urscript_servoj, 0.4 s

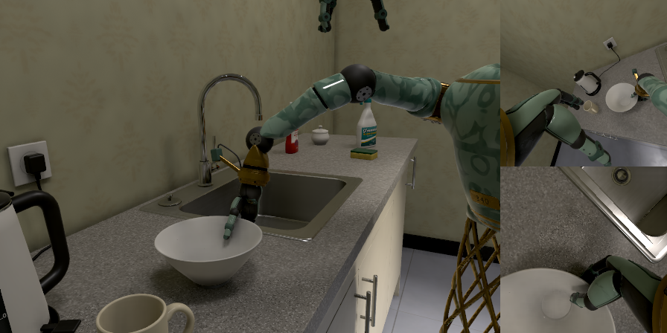R joints 108 -11 -30 63 59 -47 100, 550 -180 220, 62 52 -59, -40 -43 -81, 16, tips 13 25 105, 18 54 105, 3 53 106. L joints 156 -12 66 38 -50 -95 46, 379 -34 598, 0 0 -100, -100 0 0, 81, tips 13 10 103, 18 -89 104, 3 -89 105. Torso joints 758. Camera 701 494 537, -27 -93 -24, -96 29 -3
servoj([1.8894, -0.1889, -0.5227, 1.0914, 1.0342, -0.8288, 1.7436]) # right
rq_move(205) # right
set_thumb([0.013, 0.025, 0.105]) # right
set_index([0.018, 0.054, 0.105]) # right
set_middle([0.003, 0.053, 0.106]) # right
servoj([2.7168, -0.2076, 1.1575, 0.6633, -0.8778, -1.6647, 0.8005]) # left
rq_move(0) # left
set_thumb([0.013, 0.010, 0.103]) # left
set_index([0.018, -0.089, 0.104]) # left
set_middle([0.003, -0.089, 0.105]) # left
set_torso([0.758])

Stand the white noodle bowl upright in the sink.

servoj([1.8889, -0.1881, -0.5213, 1.0938, 1.0352, -0.8265, 1.7405]) # right
rq_move(255) # right
set_thumb([0.013, 0.033, 0.105]) # right
set_index([0.018, 0.044, 0.105]) # right
set_middle([0.003, 0.043, 0.106]) # right
servoj([2.7163, -0.2088, 1.1574, 0.6615, -0.8779, -1.6651, 0.8000]) # left
